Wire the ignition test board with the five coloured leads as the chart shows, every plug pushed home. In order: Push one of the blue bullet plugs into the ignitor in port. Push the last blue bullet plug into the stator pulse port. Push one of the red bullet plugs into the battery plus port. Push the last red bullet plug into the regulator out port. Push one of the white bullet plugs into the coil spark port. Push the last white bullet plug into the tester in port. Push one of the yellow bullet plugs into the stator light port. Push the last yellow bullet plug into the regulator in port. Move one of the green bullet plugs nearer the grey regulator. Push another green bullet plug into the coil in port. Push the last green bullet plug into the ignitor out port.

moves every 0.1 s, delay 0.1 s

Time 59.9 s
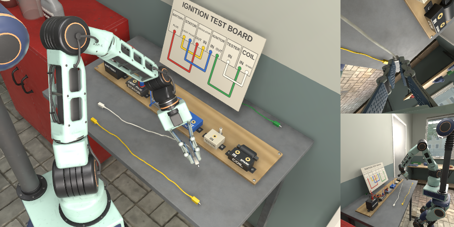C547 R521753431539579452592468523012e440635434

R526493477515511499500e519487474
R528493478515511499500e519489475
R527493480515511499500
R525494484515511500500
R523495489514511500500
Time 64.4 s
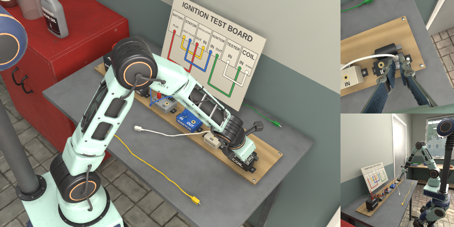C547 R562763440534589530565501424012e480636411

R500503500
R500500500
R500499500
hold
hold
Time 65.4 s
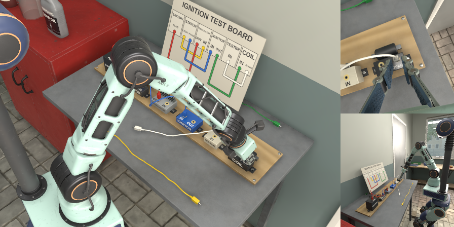C547 R562762440532590529565501424024e479636412

R491485492
R485477487500502503500
R481475484499505509500
R480477485497507514500
R480482489496508516500
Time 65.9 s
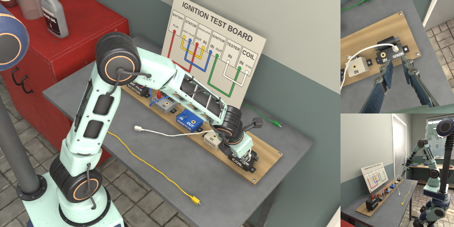C547 R554751433524594526560506420024e469631410

R478487496496508517500
R474492504496509518500
R471496513496509518500
R470500521497509518500
R469502525497509518500e505510521
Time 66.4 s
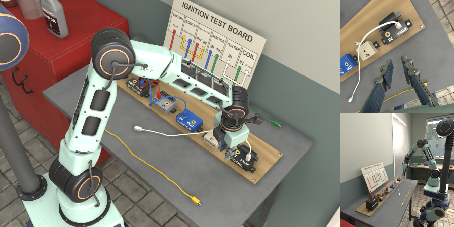C547 R540747437497598518542517411024e468632416

R470503525497508517500
R470503525497508517500
R470504524497508518500
R471504524497508518500
R471504525497509518500
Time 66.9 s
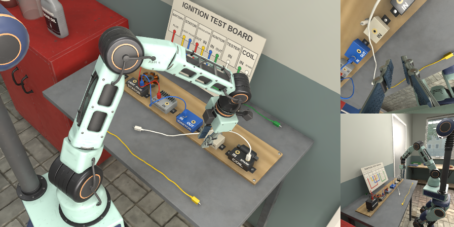C547 R524748450468594514521522405024e472638426

R471504524497509517500
R471504523497509517500
R471504523498508517500
R471504523498508517500e510516516
R471506523497509517500
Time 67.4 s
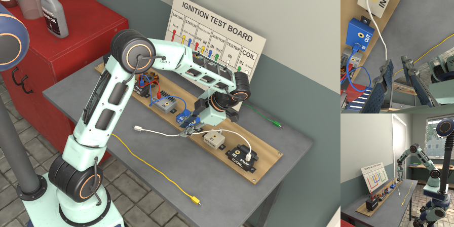C547 R510750462445582516501519402024e477644432

R471508522497509517500
R472512521497509518500
R475515518497509517500
R477520516497509517500
R479523513498509517500
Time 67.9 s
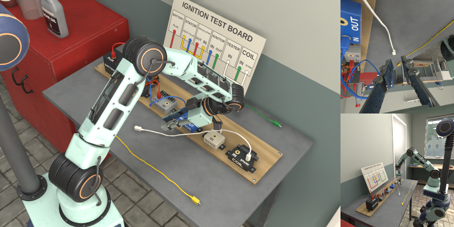C547 R495756473425562522480510403024e483654440

R482525510498508516500
R487523507498507513500
R491517504498505509500
R496508502
R499502500500501501500
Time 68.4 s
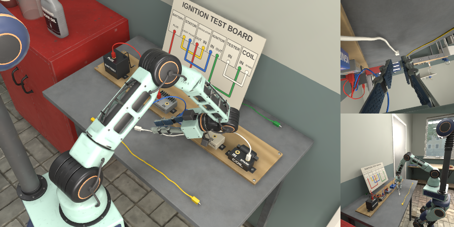C547 R488767477415544529467500406024e493669444

hold
hold
R488501504500504499504e491493503
R475503507500508499500e486487503
R467506508500511500500e485485502
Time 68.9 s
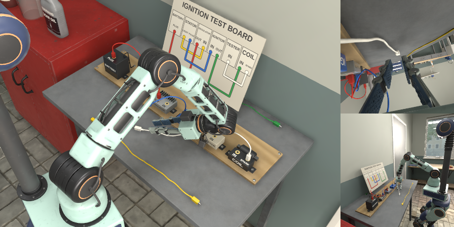C547 R483768479417544535461500408028e490666445

R469509508500511500500
R476512507500507500500
R485512506
R494509503
R498505501
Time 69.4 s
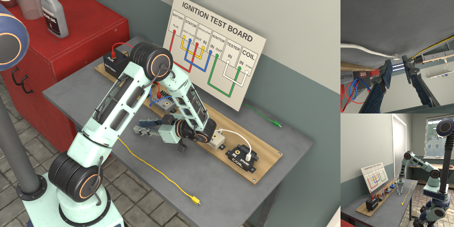C547 R472773482421544543452500412028e487664447

hold
hold
R501500500500500500472
hold
hold
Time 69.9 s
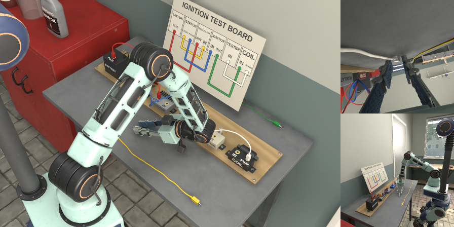C547 R472773482421544543452500412017e487665447

hold
hold
hold
hold
hold
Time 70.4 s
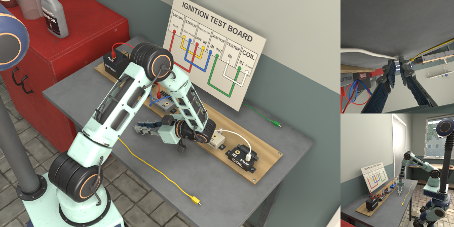C547 R472773482421544543452500412012e487665447

R501490499500499498500
R504479498500497495500
R508474496501494491500
R512476495502492487500
R516479494502491485500
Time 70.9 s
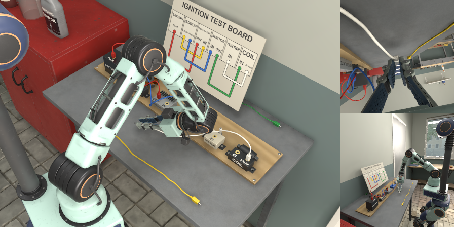C547 R474765481423551539457505410012e482657444

R518480492503490485500
R519484491502490485500
R520486490502491484500
R521490490502491484500
R523492489502490484500
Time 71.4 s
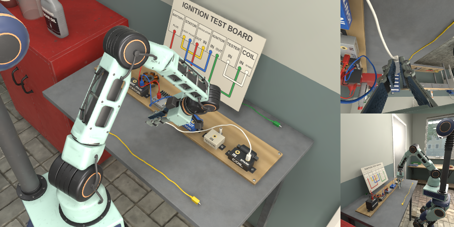C547 R484756476436571529477519404012e472644436

R524494489502490485500e487490492
R524494488502491484500
R524494488502491484500
R523494488502491485500
R524495488502490484500
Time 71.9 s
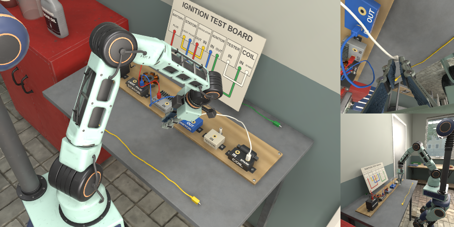C547 R498753469456587522503527404012e465637429

R524495487502490484500
R523495487501491484500
R524495487501491484500
R523495488502491484500
R524496488502491484500
